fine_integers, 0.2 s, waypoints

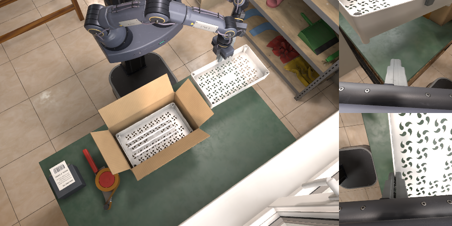R 440 237 974, 6 0 -100, 100 -2 6, 2. L 378 381 907, 62 -58 -53, -68 -73 0, 0. Base. Camera 894 -369 2074, -29 21 -94, 53 85 3
44035,23720,97355,22109,21664,701,164,37790,38074,90749,23044,-9049,12790,0,0,0,0

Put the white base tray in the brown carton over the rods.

44141,23833,102868,22081,21647,726,0,37796,38069,90750,23059,-9043,12764,0,-2,9,-1
